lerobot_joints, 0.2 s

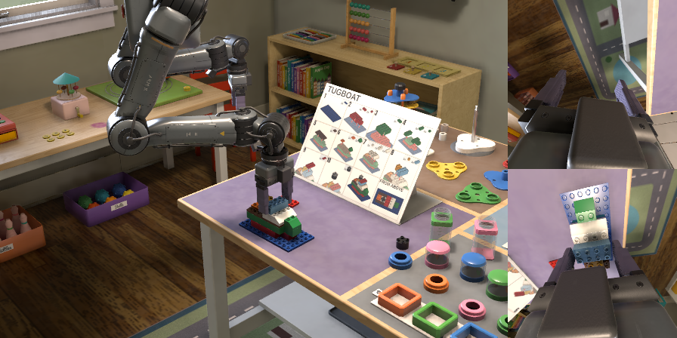R joints -32 2 -4 123 29 -91 33, 240 -269 88, 0 0 -100, -85 -53 0, 73. L joints -33 -2 9 131 19 -99 -27, 233 315 139, 0 0 -100, 0 -100 0, 94. Torso joints 624. Base. Camera -49 -1819 952, 14 89 -44, 99 -17 -3
{"right_j1.pos": -32.0, "right_j2.pos": 2.5, "right_j3.pos": -3.6, "right_j4.pos": 122.7, "right_j5.pos": 29.1, "right_j6.pos": -90.9, "right_j7.pos": 33.1, "right_grip.pos": 77, "left_j1.pos": -32.7, "left_j2.pos": -2.4, "left_j3.pos": 9.0, "left_j4.pos": 131.1, "left_j5.pos": 18.5, "left_j6.pos": -98.9, "left_j7.pos": -27.2, "left_grip.pos": 100, "t1.pos": 624.4, "forward.pos": 0.0, "left.pos": 0.0, "turn_left.pos": 0.0}

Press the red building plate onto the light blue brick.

{"right_j1.pos": -32.1, "right_j2.pos": 2.7, "right_j3.pos": -3.7, "right_j4.pos": 123.1, "right_j5.pos": 29.2, "right_j6.pos": -91.1, "right_j7.pos": 33.2, "right_grip.pos": 77, "left_j1.pos": -32.7, "left_j2.pos": -2.4, "left_j3.pos": 9.0, "left_j4.pos": 131.0, "left_j5.pos": 18.6, "left_j6.pos": -98.8, "left_j7.pos": -27.2, "left_grip.pos": 100, "t1.pos": 624.5, "forward.pos": 0.0, "left.pos": 0.1, "turn_left.pos": 0.0}
